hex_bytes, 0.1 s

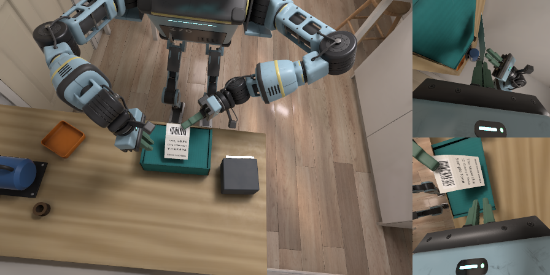R -121 724 284, 38 92 -7, -8 -4 -100, 10. L -11 732 357, -81 19 -55, -2 -95 -30, 0. Base. Camera 888, 7 92 40, 100 -8 0

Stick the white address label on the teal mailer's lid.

8097FA80E800800800E928107AC81D800800800FFF800800800
